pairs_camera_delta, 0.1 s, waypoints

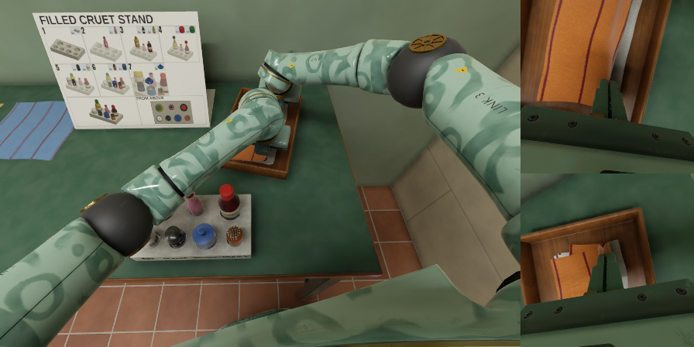R 64 -217 727, 11 7 99, 98 17 -12, 2. L 20 -74 629, 10 16 98, 98 18 -12, 2. Base. Head -15 56. Camera 1326, 0 -56 -83

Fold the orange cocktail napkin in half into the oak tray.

R: position x=+10 y=+7 z=+6 rotation rx=-0.6 ry=+0.0 rz=+0.0 grip=-1 | L: position x=+11 y=+7 z=+6 rotation rx=+0.0 ry=+0.1 rz=+0.0 grip=-2 | base forward=+0 left=+1 turn_left=+0.0 | head pan=+0.3 tilt=+0.0
